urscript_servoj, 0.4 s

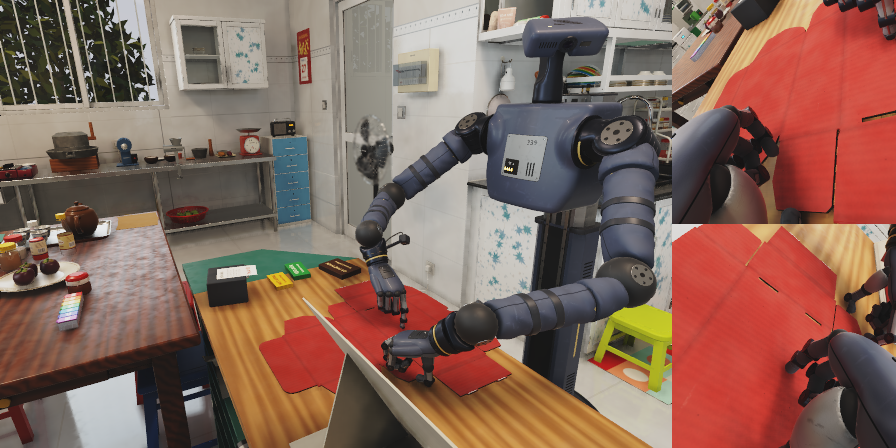R joints 47 26 -65 82 78 -59 -47, 508 -29 756, 1 0 -100, 5 100 0, 54, tips 15 0 124, 15 94 125, 6 44 74, -10 40 66, -22 39 60. L joints 37 28 -37 64 82 -55 -61, 612 168 744, 9 -18 -98, -46 86 -20, 31, tips 14 -15 107, 16 -78 108, 6 -44 74, -10 -40 66, -22 -39 60. Torso joints 679. Base. Camera 1055 768 1299, -42 -86 -29, -89 45 -3
servoj([0.8214, 0.4573, -1.1370, 1.4282, 1.3612, -1.0283, -0.8186]) # right
rq_move(112) # right
set_thumb([0.015, 0.000, 0.124]) # right
set_index([0.015, 0.094, 0.125]) # right
set_middle([0.006, 0.044, 0.074]) # right
set_ring([-0.010, 0.040, 0.066]) # right
set_little([-0.022, 0.039, 0.060]) # right
servoj([0.6421, 0.4915, -0.6414, 1.1254, 1.4391, -0.9670, -1.0578]) # left
rq_move(172) # left
set_thumb([0.014, -0.015, 0.107]) # left
set_index([0.016, -0.078, 0.108]) # left
set_middle([0.006, -0.044, 0.074]) # left
set_ring([-0.010, -0.040, 0.066]) # left
set_little([-0.022, -0.039, 0.060]) # left
set_torso([0.679])
set_base([0.000, 0.000, 0.0000])

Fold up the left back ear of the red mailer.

servoj([0.8065, 0.4522, -1.1468, 1.3924, 1.3620, -1.0249, -0.8456]) # right
rq_move(116) # right
set_thumb([0.017, -0.001, 0.124]) # right
set_index([0.017, 0.088, 0.127]) # right
set_middle([0.006, 0.044, 0.075]) # right
set_little([-0.021, 0.039, 0.060]) # right
servoj([0.6750, 0.4961, -0.6617, 1.2318, 1.3823, -0.9911, -0.9070]) # left
rq_move(177) # left
set_thumb([0.017, -0.017, 0.107]) # left
set_index([0.016, -0.077, 0.108]) # left
set_ring([-0.011, -0.040, 0.066]) # left
set_little([-0.021, -0.039, 0.060]) # left
set_torso([0.678])
set_base([0.000, 0.000, -0.0002])
